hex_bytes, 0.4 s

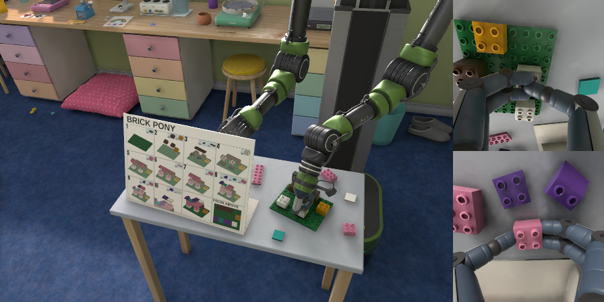R -62 842 853, 0 100 0, 95 0 -33, 27, tips 0 -22 128, 12 22 130, -12 22 130. L 190 815 678, 0 100 1, -60 0 -80, 0, tips 0 3 127, 12 -4 128, -12 -4 128. Base. Camera 848, -3 65 76, 100 5 0

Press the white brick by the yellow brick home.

8058037FB800800800E698008008008008008008008008008057EA83E800800800FFF800800800800800800800800800800800800
